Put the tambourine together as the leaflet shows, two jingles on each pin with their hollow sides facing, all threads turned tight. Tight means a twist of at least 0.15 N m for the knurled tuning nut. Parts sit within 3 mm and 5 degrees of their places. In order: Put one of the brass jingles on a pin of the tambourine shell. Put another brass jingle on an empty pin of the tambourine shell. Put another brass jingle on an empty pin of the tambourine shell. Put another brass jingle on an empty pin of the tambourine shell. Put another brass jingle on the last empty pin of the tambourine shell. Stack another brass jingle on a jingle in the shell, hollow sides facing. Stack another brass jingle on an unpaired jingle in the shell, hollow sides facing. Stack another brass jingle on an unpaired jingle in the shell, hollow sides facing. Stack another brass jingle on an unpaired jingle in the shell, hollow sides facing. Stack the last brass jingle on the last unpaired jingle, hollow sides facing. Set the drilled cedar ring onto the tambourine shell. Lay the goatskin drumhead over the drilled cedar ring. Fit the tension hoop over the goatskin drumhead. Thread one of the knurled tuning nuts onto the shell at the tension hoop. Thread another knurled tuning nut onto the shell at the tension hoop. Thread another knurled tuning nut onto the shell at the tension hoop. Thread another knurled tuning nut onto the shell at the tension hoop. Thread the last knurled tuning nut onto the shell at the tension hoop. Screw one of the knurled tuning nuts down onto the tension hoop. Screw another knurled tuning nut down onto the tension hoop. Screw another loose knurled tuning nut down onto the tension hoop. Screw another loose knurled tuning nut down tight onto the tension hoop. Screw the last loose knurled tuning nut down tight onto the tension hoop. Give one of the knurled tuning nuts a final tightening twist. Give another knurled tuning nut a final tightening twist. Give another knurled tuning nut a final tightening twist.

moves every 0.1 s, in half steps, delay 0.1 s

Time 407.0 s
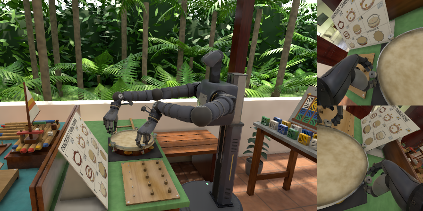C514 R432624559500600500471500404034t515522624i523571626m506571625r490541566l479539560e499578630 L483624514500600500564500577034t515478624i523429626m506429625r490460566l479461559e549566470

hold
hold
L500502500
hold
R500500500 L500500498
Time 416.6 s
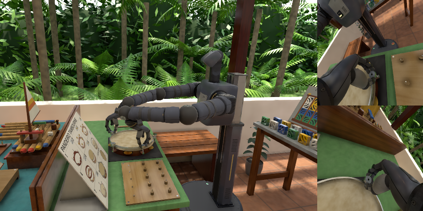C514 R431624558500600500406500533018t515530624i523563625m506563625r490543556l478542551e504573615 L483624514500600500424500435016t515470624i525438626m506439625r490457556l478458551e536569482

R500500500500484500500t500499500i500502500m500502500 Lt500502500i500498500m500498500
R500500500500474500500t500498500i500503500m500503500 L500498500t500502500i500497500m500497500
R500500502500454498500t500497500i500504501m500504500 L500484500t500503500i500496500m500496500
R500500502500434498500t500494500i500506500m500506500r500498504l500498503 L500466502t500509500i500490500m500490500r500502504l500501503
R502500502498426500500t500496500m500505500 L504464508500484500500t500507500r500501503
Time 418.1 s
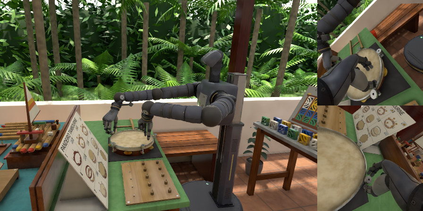C514 R431624558500600500459500409034t515523625i523571625m507571625r490540566l479540559e499578632 L489616528500600499527499404038t515480625i524427625m506427625r490460565l478461559e558564465

L513498533500428500500e527480489
L515498533502432500500e518472495
L513500529502434500500e506476500
L513500529500434500500e492496504
L513498531500432500500e478508509
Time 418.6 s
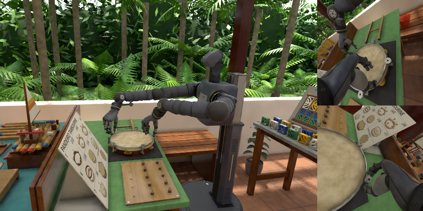C514 R431624558500600500459500409034t515523625i523571625m507571625r490540566l479539560e499578632 L492616536500600500579500439038t515480625i524427625m506427625r490460566l478461559e565558462

L511498531500430500500e463500516
L511498531500428500500e447490530
L511496533500428500500e434486539
L511498533500428500500e423488553
L511500531500428500500e419486564
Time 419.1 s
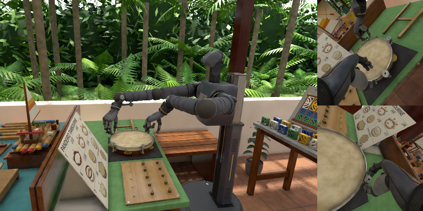C514 R431624558500600500459500409034t515523625i523571625m507571625r490540566l479539560e499578632 L496616545500600500600500500038t515480625i524427625m506427625r490460566l478461559e553557469

L513500531500428500500e421478572
L511498527500434500500e430478575
L507500518500444500500e447490564
R500500500 L505506512500460500500
L506514510500480498500
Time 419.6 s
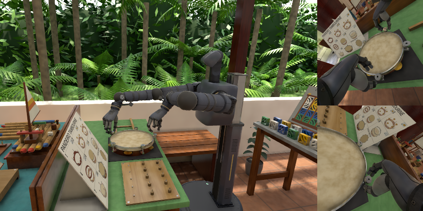C514 R431624558500600500459500409034t515523625i523571625m507571625r490540566l479539560e499578632 L498616552499600500583500556038t515480625i524427625m506427625r490460566l478461559e535553486

L504516508
L502510504
L500504500500500500500
hold
hold
hold
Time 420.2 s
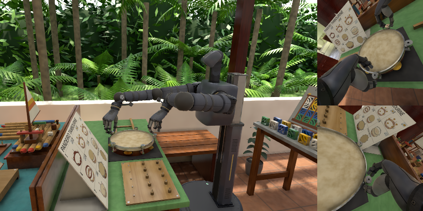C514 R431624558500600500459500409034t515523625i523571625m507571625r490540566l479539560e499578632 L499618553500600500580500560038t515480625i524427625m506427625r490460566l478461559e531555490

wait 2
Rt500509500i500493500m500492500 L500508502t500497499m500501500
R498498498t500512500i500489500m500488500 L500516502t501493499i500502500m500503500r500500499l501500499
R498500498500510500500t500502500i500499500m500499500 L500520500t500498500i500500501m500501500r499500500l501500500
R500500500500526500500t501507498i500498499m499498499r500500499l500501499 L500518500t500495499i500502500m500502499r500500499l500500499
R500500502500546500500t502514495i499496498m499496497r500500497l501500497 L500514502t500502500i500501500m501500500r500500501l500500501
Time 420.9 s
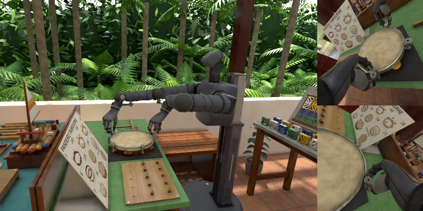C514 R431624558500600500454500411022t514528625i523565625m507565625r490540566l479539560e499578632 L499622553500600500580500560033t515476624i524427626m506428625r490460566l479461559e531557490

R500498500500562500500t502517494i499493498m499493497l501500497 L500510502m500500501
R500498498500572500500t502515495i499493498m500495498r500500497l501500497
R500498498500578500500i499492498r500500497l501500497 Lt500502501
R500498498500580500500e503478474
R500498498500582500500r499500497l500500498
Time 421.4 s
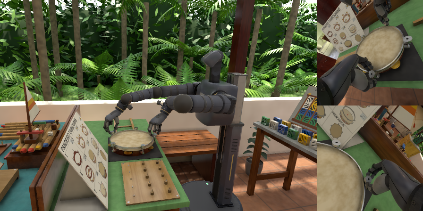C514 R431624558501600500411500455016t514532623i524564625m506562624r491540561l480539555e498575637 L499624553500600500580500560034t515478624i524429625m506429626r490460567l479461560e531558490

R498498498500582500500l500500498
R498498498500580500500t504515496r500501497
R500498500502572500500r500501498l500501498
R500498500502558500500
R500498502502534500500 L500500500
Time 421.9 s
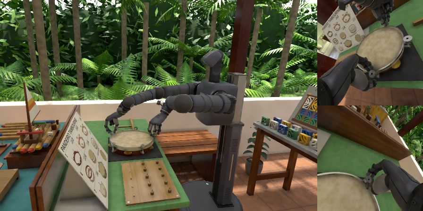C514 R431624558500600499403500524016t513532624i524564625m506562624r490541557l479540552e501573621 L499624553500600500580500560034t515478625i524429625m506429626r490460567l479461560e530558490

R500498502r500501499l500501499
Rt504512496i499494498m500497499
Rr500501499
Rt504515495i498492498m500496499r499502499l500501500 Lt500495500i500504500m500505500
L498500502t500488500i500512500m500512500
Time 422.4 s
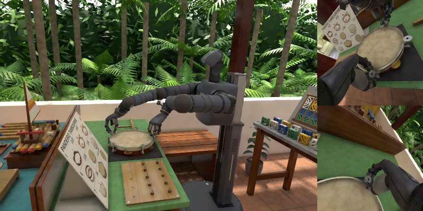C514 R431624558500600500406500533017t515532624i524564625m506562624r490542556l478541551e504572614 L499624553500600500580500560034t515478625i524429625m506429626r490460567l479461560e531558490

Rt503516495i498491497m500495498 L498500502500502500500t500493499i500507500m500506499r500500499
Ri499491497 L498500502500512500500t500493498m500503498l500500499
L498500502500524500500t501489496i499502498m500504497r500500497l500500497
L500498500500544502500t502483495i499506498m500508497r500500497
L500498498500562502500t501487496i499505498m500506498r500500497l501499497e544490448
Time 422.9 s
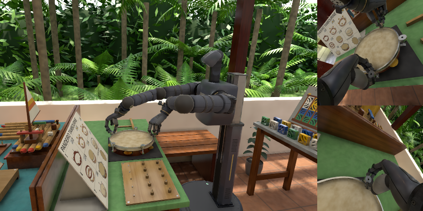C514 R431624558500600500406500533016t515532624i524564625m506562624r490543556l478542551e504572614 L498624553500600500587500549018t515469624i523437625m506437624r490460564l478461558e532558489

L500498500500578500500t500486496m500506498r500500497
L500498500500592500500t500485496i499505499m500506498r500500497l501499498
L500498500500596500500r500500497l500500498e571496439
L500498500502594500500t500487496r500500497l500500498
L500500500502584500500t499486495i499506498m500507497l500500498e545482472
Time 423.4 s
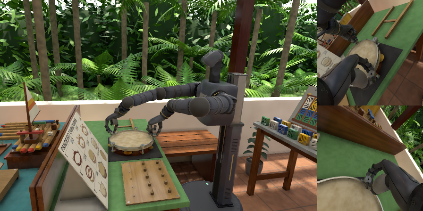C514 R431624558500600500406500533016t515532624i524564625m506562624r490543556l478542551e504573614 L499624553501600499596499472017t516468624i523437625m506437625r490460560l479460554e547557473

L500500500502574500500r500499498l500499498
L500498502500568500500r500499498l500499498
L500498502500564500500t499488497i500504499m500506498
L498498502502564502500t499490497i500503499m500505498r500499499e498518498
Re500492500 L498498502502566502500m500504499e492550498
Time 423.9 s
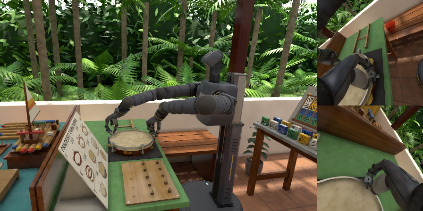C514 R431624558500600500406500533016t515532624i524564625m506562624r490543556l478542551e504573614 L498624553501600500558499419017t515469624i523437625m506437625r490459557l478458551e554553469

L500498500500574500500t500488497m499505499r499499499e482570503
L500498500500584500500t500485496i499505499m499506498r499499499
L500500500500592500500i499506498m500508497r500499499
L502500502500594500500
L502498502500584500500
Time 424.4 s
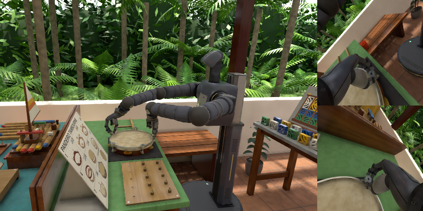C514 R431624558500600500406500533016t515532624i524564625m506562624r490543556l478542551e504572614 L498624553500600500487500401017t516468624i524437625m506436625r490458556l478458551e547566472

L502498502498568500500e454504542
L502498502498540500500
L502498502498516498500
L504498500t498490497i500503499m499505498
Lt498491497
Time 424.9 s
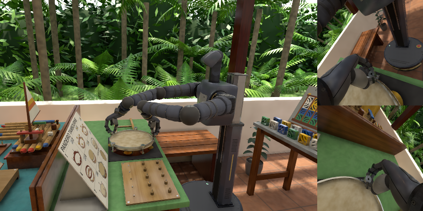C514 R431624558500600500406500533016t515532624i524564625m506562624r490543556l478542551e504572614 L498624553500600500448500414017t516469624i524437625m507437625r490457556l478458551e538569480

Rt503513497m500496499 Lt498492497m500504498
R502498500500498500500t501505499i499496499m500498500 L502498500500498500500t500496499i500501500m500502499
R502498500500494500500t500499500i500501500m500501500 L502498500500494500500t501500500i500499500m501500500
R502498500500486500500t500498500i500502500m500502500 L502498500500484500500t501501500i500498500m500498500
R502498500500474500500t500497500i500503500m500503500 L502500500500474500500t501502500i500496500m500497500
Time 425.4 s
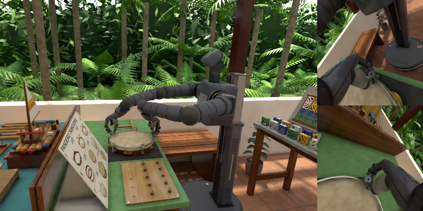C514 R431624558500600500405500530019t515531624i524566625m506563625r490543556l478542551e503572615 L498624553501600500451500413019t515471624i524437625m506436625r490457556l478458551e538569480

R500500500498454500500t500496500i500503500m500504500 L500500500500454502500t501503500i500495500m500496500
R500500500498434500500t500494500i500505500m500506500r500498504l501498502 L500500500498434502500t500506500i500494500m500495500r500500503l500500502e542486462
R500500502500426500500t500495500i500503500m500506500r500499503l501498503 L500500500500418500500i500496501m500496500r500501504l500501503
R502500502500426500500t500496500m500503500r500498507l501498506 L502500500500412500500r500502507l501503504e550472464
R502500500500432500500r500500504e492512544 L502500500500416500500t500502500l501502505e539460476
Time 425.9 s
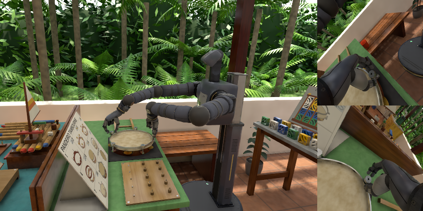C514 R431624558500600500403500477032t514524624i524571625m506571625r490542559l479540554e499572630 L498624553500600500507500400032t515476624i524429625m506429625r490458559l478459554e547566472

R500498500498440500500r500500504l500499503 L500498500502424500500r499500503l500500503
R498498500498444500500t501499500r500500502l500500502 L500498500502430500500r500500502l500500503e516464495
R500504502500448500500r500500502 L502500500500434500500r500500502e506466502
R500500500500450500500l501500502 L500500500500434500500
R500500500500450500500r500499501 L500500500500432500500r500500501l500500501
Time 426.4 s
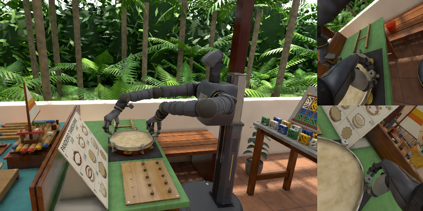C514 R431624558500600500429500430034t515522624i524571625m506571625r490541565l478539559e497576638 L498624553500600500568500427034t515478624i524429626m506429625r490459565l479461559e554557468

R500500500500450500500r500499501 L498500500500426500500
R500500502502452500500 L498498502500420500500e463502524
R500500500500470500500 L498498502500414500500i500499500
R500500500500488500500 L498500502500410500500
L500500502500406500500e429500565
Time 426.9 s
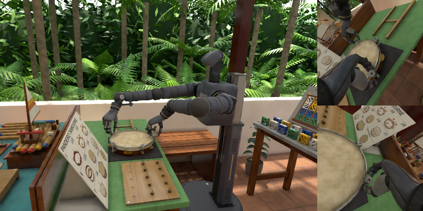C514 R431624558501600500459500409034t515522624i524571625m506571625r490540566l479539560e499577632 L498624553500600501600500491034t515478624i524429626m506429625r490459566l478461559e547557473

L500500500498408500500
L500498500498420500500
L500500500498438500500e458504552
L500500500498464500500
hold
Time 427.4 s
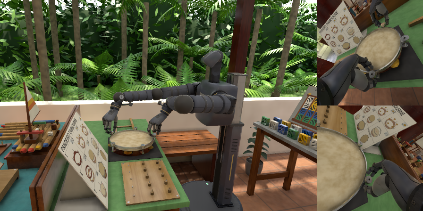C514 R431624558501600500460500409034t515522624i524571625m506571625r490540566l479539560e499577631 L498624553499600500581500558034t515478624i524428626m506429625r490459566l478461559e531558489

L502500500500498498500
hold
hold
R498500500t500503500i499497500m500498500 L500502502t500497500i500504500m500503500
R496500498500502500500t500511500i499489500m500490500 L498502502500502500500t500489500i500512500m500512500
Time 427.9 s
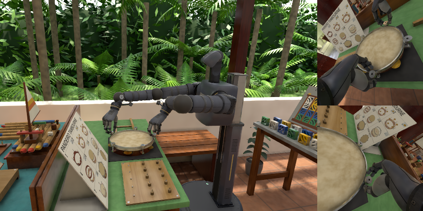C514 R431624558500600500460500409034t515522624i524571625m506571625r490540566l479539560e499577631 L498624553500600500580500560034t515478624i524428626m506429625r490459566l478461559e530558490

R496500498500512500500t500511500i500489500m500489501 L498500500500512500500t500491500i500509500m500508500
R498500500500526500500t500502500i500499500m500499500 L500500500500524500500t500495499i499503499m500502499
R500500500500544500500t500507498i499499499m500500499r500500499l500501499 L502500500500544500500t501490497i499504498m500503498r500500498l501500498
R500500500500560500500t502513496i499496498m500497498r500500497l500500497e492486534 L500500498500562500500t501484495i498507497m500507497r500500497e540490450
R502500498500570500500t502516495i499493498m500494498l501500497 L500500498500578500500r500500497l501499497
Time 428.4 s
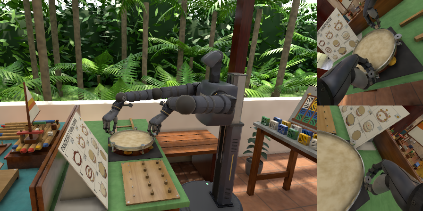C514 R430624558501600500438501422019t514530624i523564625m506564625r490540565l479539559e498577634 L498624554500600500592500538018t516469624i524437625m506437625r490459564l479461558e533558486

R502498498500576500500r500500497l501500497 L500500498500590500500t500485495i499508498r500500497
R502498498500578500500t503515496i499491498m500494498r500500497l501501497 L502498498502596500500r500500497l501500498e573498437
R502498496500576500500 L502498500502596500500r500500497l500500498
R502498498500568500500r500501497l500500498 L502500500502586500500t499486496m500507497r500500497l500500498e548480468
R502498498500560500500l500500498 L502500500502576500500
